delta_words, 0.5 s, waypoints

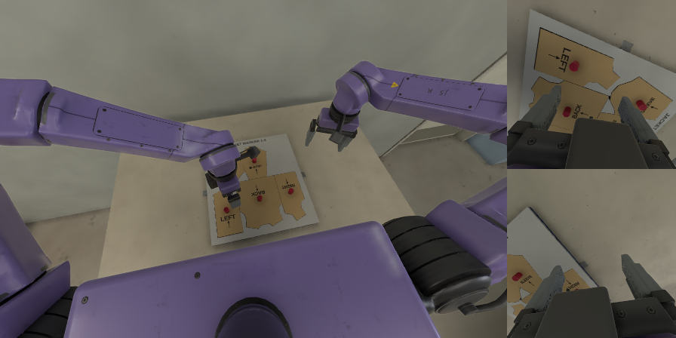R 228 459 336, 0 100 0, 98 0 -21, 94. L -72 498 195, 0 100 0, -39 0 92, 94. Base. Head -11 62. Camera 584, 0 88 47, 100 0 0

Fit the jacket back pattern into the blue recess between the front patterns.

R right 0 tipaway 0 L left 206 up 28 away 19 tipaway 0 B500500500
